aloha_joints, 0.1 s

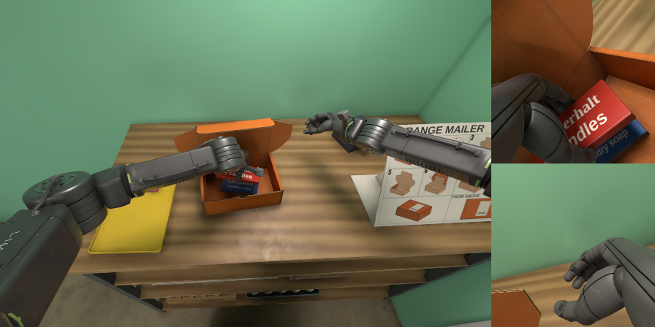R joints 75 58 -95 90 42 -13 110, 645 -223 184, 31 75 -58, 92 -38 0, 24, tips 13 21 105, 18 58 105, 4 57 105, -10 58 102, -23 60 92. L joints 64 20 -84 91 33 -68 63, 556 -15 90, 0 0 -100, -97 26 0, 53, tips 11 -10 105, 18 -77 107, 3 -73 106, -11 -73 102, -23 -74 91. Torso joints 803. Base. Head -3 49. Camera 132 -6 630, 65 -3 -76, -5 -100 0
[1.114, 0.347, -1.465, 1.586, 0.576, -1.181, 1.093, 0.65, 0.011, -0.010, 0.105, 0.018, -0.077, 0.107, 0.003, -0.073, 0.106, -0.011, -0.073, 0.102, -0.023, -0.074, 0.091, 1.307, 1.010, -1.659, 1.577, 0.727, -0.230, 1.927, 0.29, 0.013, 0.021, 0.105, 0.018, 0.058, 0.105, 0.004, 0.057, 0.105, -0.010, 0.058, 0.102, -0.023, 0.060, 0.092, 0.803, 0.000, 0.000, 0.000, -0.052, 0.861]

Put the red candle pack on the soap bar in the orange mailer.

[1.042, 0.322, -1.490, 1.497, 0.500, -1.093, 1.103, 0.46, 0.011, -0.022, 0.104, 0.018, -0.078, 0.107, 0.003, -0.065, 0.105, -0.011, -0.071, 0.102, -0.023, -0.074, 0.091, 1.306, 1.010, -1.659, 1.578, 0.727, -0.230, 1.927, 0.29, 0.012, 0.021, 0.105, 0.018, 0.057, 0.105, 0.004, 0.057, 0.105, -0.010, 0.058, 0.102, -0.023, 0.059, 0.092, 0.803, 0.000, 0.000, 0.000, -0.051, 0.861]
